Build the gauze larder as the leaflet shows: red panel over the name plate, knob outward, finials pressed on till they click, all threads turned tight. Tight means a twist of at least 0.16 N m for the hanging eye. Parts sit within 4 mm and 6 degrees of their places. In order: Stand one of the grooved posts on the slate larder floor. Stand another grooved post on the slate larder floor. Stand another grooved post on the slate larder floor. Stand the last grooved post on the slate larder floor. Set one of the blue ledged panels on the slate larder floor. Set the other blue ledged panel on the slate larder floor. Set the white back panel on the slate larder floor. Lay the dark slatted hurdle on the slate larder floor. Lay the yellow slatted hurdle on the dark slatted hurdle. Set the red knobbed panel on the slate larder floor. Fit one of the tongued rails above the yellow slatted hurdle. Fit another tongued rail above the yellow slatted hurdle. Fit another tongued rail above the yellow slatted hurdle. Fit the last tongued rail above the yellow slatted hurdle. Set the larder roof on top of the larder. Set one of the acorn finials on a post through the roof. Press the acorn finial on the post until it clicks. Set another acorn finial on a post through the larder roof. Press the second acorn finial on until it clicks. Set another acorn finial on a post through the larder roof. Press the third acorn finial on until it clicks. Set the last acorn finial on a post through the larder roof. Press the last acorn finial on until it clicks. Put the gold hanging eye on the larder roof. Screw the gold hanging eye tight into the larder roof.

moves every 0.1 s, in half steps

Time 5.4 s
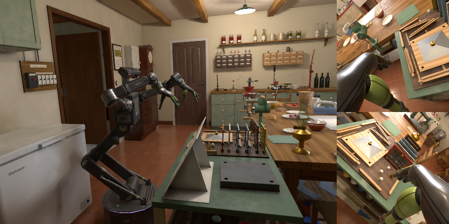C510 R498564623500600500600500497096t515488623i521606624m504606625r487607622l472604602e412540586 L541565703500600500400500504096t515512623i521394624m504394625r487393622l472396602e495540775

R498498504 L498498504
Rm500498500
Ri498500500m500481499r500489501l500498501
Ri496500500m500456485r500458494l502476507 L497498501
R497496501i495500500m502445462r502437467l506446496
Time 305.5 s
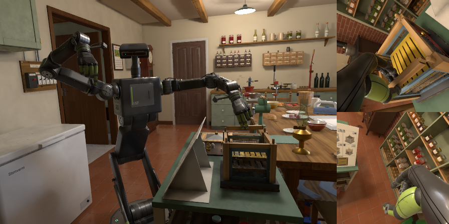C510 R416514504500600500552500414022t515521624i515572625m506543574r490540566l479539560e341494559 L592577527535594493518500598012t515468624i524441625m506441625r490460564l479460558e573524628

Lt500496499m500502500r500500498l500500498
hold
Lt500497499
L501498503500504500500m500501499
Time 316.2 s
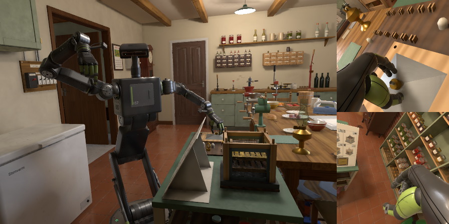C510 R416514505500600500552500414022t515521624i515572625m506543574r490540566l479539560e342494559 L586620658501600500430500571044t515483624i524424626m507424625r490460566l478460560e521541725

hold
L499500502
L500500504
hold
L500498500
hold
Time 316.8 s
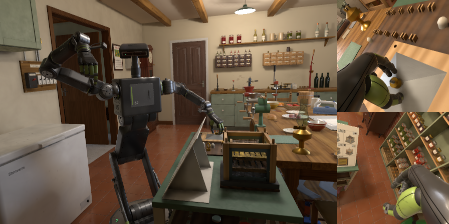C510 R416514505500600500552500414022t515521624i515572625m506543574r490540566l479539560e342494559 L585621658501600500430500571044t515483624i524424626m507424625r490460566l478460560e521540725

hold
Lt500494500i500506500m500505500
hold
Li500506500m500505500
Lt500496500i500506500m500505500
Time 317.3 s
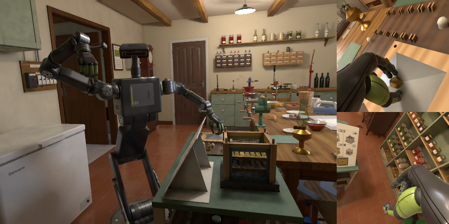C510 R416514505500600500552500414022t515521624i515572625m506543574r490540566l479539560e342494559 L585621658501600500430500571035t515478624i524429626m507428625r490460566l478460560e521540725

Lt500496500i500506500m500505500
Lt500496500i500506500m500505500
Lt500496500i500506500m500505500
Lt500495500i500506500m500505500
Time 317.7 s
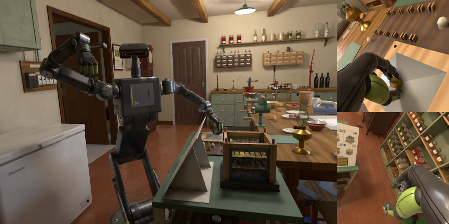C510 R416514505500600500552500414022t515521624i515572625m506543574r490540566l479539560e342494559 L585620658501600500430500571023t515473624i524436626m507434625r490460566l478460560e521540725

Lt500495500i500502500m500505500
Lt500495500i500501499m500506500
Lt500494498i499506498m500503498r500500499l501500499
Lt501489496i499509497m499505497r500500497l500500497
Lt501487496i498510498m499506497l501500497
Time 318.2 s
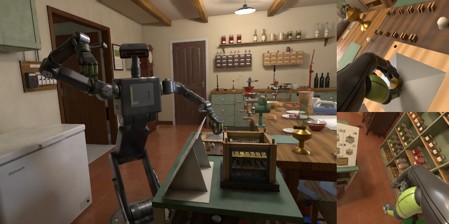C510 R416514504500600500552500414022t515521624i515572625m506543574r490540566l479539560e342494559 L585621658501600500430500571017t515470624i524439626m507437625r490460565l479460559e521540725

Lt501489497i499508498r500500497
Lm500505498r500500497l501499498
Ll500500498
Lr500500497l500500498
L500496500r500500497l500500498
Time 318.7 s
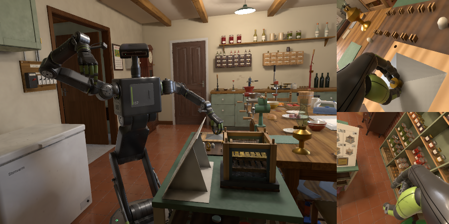C510 R416514504500600500552500414022t515521624i515572625m506543574r490540566l479539560e342494559 L586620658501600500430500571017t515470624i525439626m506438625r491460561l479460555e521541725

L500474500
L501448498r499499498l500499498
L500420496t502487496i498508497m500505498r499499498l500499498e482468509
L500400496t502485496i498509497m500506498e477470508
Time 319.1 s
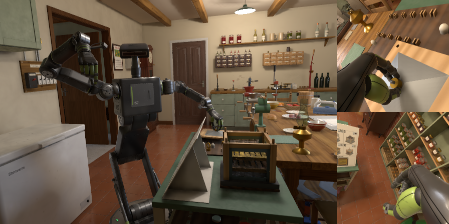C510 R417514505500600500552500414022t515521624i515572625m506543574r490540566l479539560e342494559 L586611659501600500430500571017t515470624i525439626m506438625r490460558l479459553e519536726

L500380491t502483495i498510497m500507497r500499499l500499498e479466509
Re499500502 L500372479e490466502
L502382449r500498499
L502404415i497510496
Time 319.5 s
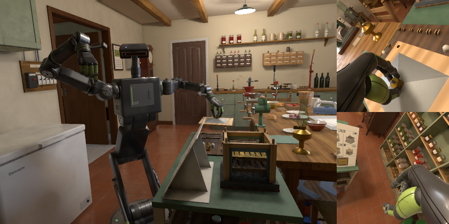C510 R416514505500600500552499414022t515521624i515572625m506543574r490540566l479539560e342494559 L585589656501600500430500571016t515470624i525440626m506438625r490459557l478458551e518529726

R502500496 L505432385500498500500e593490466
L506458370e612498451
L504470364e622506433
L501474365e620510419
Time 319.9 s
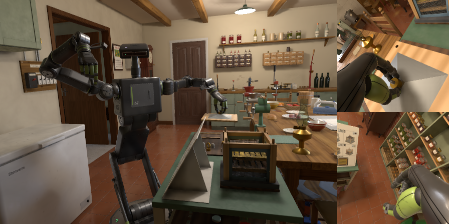C510 R417514504500600500552500414022t515521624i515572625m506543574r490540566l479539560e342494559 L586576628500600501429500571016t515470624i524439626m506438625r490457556l478458551e540528716

L501472365e616512401
L501472365500498500500
L501470367
L501470365
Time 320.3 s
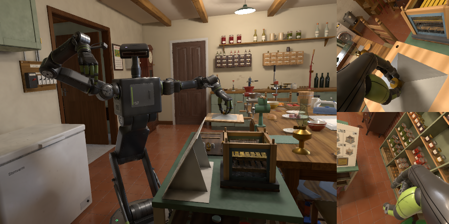C510 R417514504500600500552500414022t515521624i515572625m506543574r490540566l479539560e342494559 L587571599500600501429499570016t515470624i524439626m506438625r490457556l478458551e564531692

L501470365
L501470365
Re500500500 L501470367499498497500e535500362
L498470368e521494362
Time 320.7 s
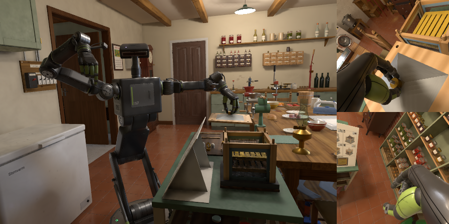C510 R417514504500600500552500414022t515521624i515572625m506543574r490540566l479539560e342494559 L587567574500600501428499570016t515470624i524439626m506438625r490457556l478458551e575532663

L498470368t503483495e506492365
L500470368498500499500e494488366
L501470369e482484364
L501468369e469482370
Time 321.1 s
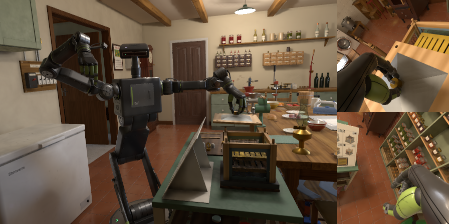C510 R417514504500600500552500414022t515521624i515572625m506543574r490540566l479539560e342494559 L587561541500600501428499569016t515470624i524439626m506439625r490457556l478458551e574530633

L501470369e455480367
L502472372499498497500e438476365
L502484386e430480377
L502498402e424484396
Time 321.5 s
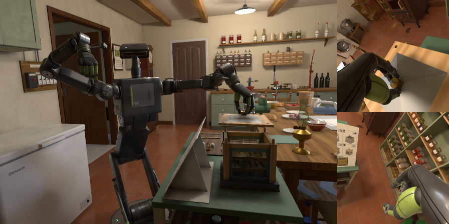C510 R416514504500600500552500414022t515521624i515572625m506543574r490540566l479539560e342494560 L587557514499600502427498569016t515470624i524439626m506439625r490457556l478458551e562526605

L503518434
L503532468
L507532495
L506514506
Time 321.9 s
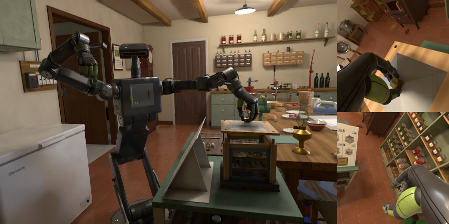C510 R416514504500600500552500414022t515521624i515572625m506543574r490540566l479539560e341494560 L587564504500600502427499569016t515470624i524439626m506439625r490457556l478458551e554527595

L503498506
hold
hold
hold
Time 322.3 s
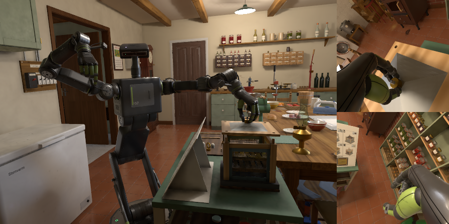C510 R416514504500600500552500414022t515521624i515572625m506543574r490540566l479539560e341494560 L588564504501600501427500569016t515470624i524439626m506439625r490457556l478458551e555527596

hold
L501494507
L500492509
hold
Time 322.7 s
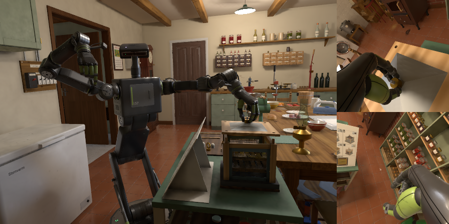C510 R416514504500600500552500414022t515521624i515572625m506543574r490540566l479539560e341494560 L588564504501600501427500569016t515470624i524439626m506439625r490457556l478458551e555527596

L498494504
hold
L498496504
L498502504498500499500
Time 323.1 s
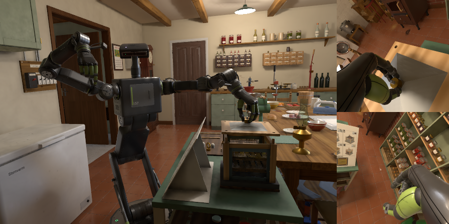C510 R416514504500600500552500414022t515521624i515572625m506543574r490540566l479539560e341494560 L588564504501600501427500569016t515470624i524439626m506439625r490457556l478458551e555527596

L497510505497502496500
L497514505
L500512504
hold
